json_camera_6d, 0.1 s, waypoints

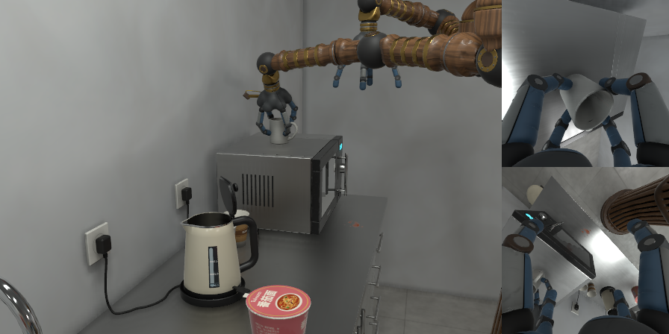R 415 -301 1727, 2 97 23, -33 22 -92, 195, tips 0 -110 179, 109 0 179, 0 109 179, -109 0 179. L 111 -160 1904, 18 75 64, -47 -51 72, 76, tips 0 49 178, 46 0 178, 0 -47 178, -49 0 178. Camera 644, -2 -97 -23
{"right": {"position": [0.415, -0.301, 1.727], "rotation": [0.943, 0.060, -0.328, -0.333, 0.223, -0.916], "gripper": 0.195, "thumb": [0.000, -0.110, 0.179], "index": [0.109, 0.000, 0.179], "middle": [0.000, 0.109, 0.179], "ring": [-0.109, 0.000, 0.179]}, "left": {"position": [0.111, -0.160, 1.904], "rotation": [-0.867, 0.426, -0.258, -0.466, -0.511, 0.722], "gripper": 0.076, "thumb": [0.000, 0.049, 0.178], "index": [0.046, 0.000, 0.178], "middle": [0.000, -0.047, 0.178], "ring": [-0.049, 0.000, 0.178]}}

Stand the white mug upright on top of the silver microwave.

{"right": {"position": [0.415, -0.301, 1.727], "rotation": [0.943, 0.061, -0.328, -0.333, 0.224, -0.916], "gripper": 0.195, "thumb": [0.000, -0.110, 0.179], "index": [0.109, 0.000, 0.179], "middle": [0.000, 0.109, 0.179], "ring": [-0.109, 0.000, 0.179]}, "left": {"position": [0.111, -0.159, 1.905], "rotation": [-0.869, 0.420, -0.262, -0.465, -0.510, 0.724], "gripper": 0.077, "thumb": [0.000, 0.049, 0.178], "index": [0.047, 0.000, 0.178], "middle": [0.000, -0.048, 0.178], "ring": [-0.050, 0.000, 0.178]}}
